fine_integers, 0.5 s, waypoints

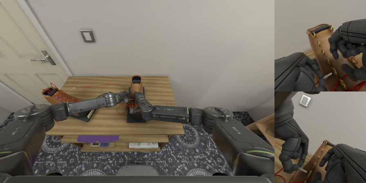R 554 19 135, 45 33 -83, 87 4 48, 6, tips 15 26 90, 15 53 92, 5 36 62, -8 34 56, -18 33 50. L 559 65 110, 7 -40 -91, -99 3 -9, 0, tips 15 -31 90, 16 -44 92, 6 -37 57, -8 -34 51, -18 -33 46. Base. Head 0 50. Camera 131 1 715, 64 0 -77, 0 -100 0
55394,1891,13481,19135,21742,8585,576,1457,2614,9038,1486,5281,9184,546,3621,6204,-830,3382,5557,-1821,3254,4961,55867,6468,10957,19708,-20812,5133,0,1466,-3052,9038,1576,-4414,9198,552,-3682,5681,-849,-3402,5107,-1811,-3332,4598,0,0,0,9,8736

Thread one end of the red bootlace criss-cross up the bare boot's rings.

55819,2175,12141,19389,21455,8524,573,1468,2639,9043,1477,5239,9173,545,3634,6211,-841,3340,5477,-1784,3343,4937,56105,5220,11054,19678,-20949,5108,0,1493,-3253,8940,1651,-4092,9006,546,-3680,5669,-857,-3415,5108,-1783,-3330,4597,75,-4,2,-8,8730
